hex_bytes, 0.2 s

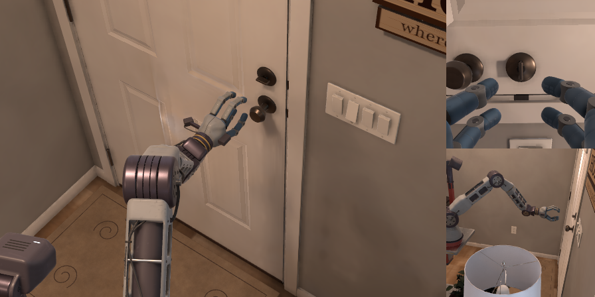R -37 1372 1336, 60 0 80, -1 -100 1, 44, tips 18 -30 146, 18 30 147, -18 30 146, -18 -30 147. Base. Camera 2506, -4 76 65, 100 6 0

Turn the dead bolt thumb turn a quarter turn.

done
